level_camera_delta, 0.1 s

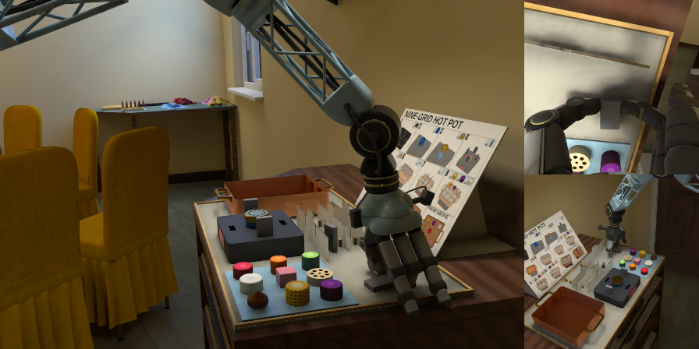R 218 408 865, 12 99 1, 31 -3 -95, 29, tips 0 -29 157, 30 107 171, 0 24 160, -30 107 171. Camera 424, -1 23 97, 100 4 0

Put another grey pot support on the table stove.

R499494500504500486485t500506498i500502498m500491496r500502498
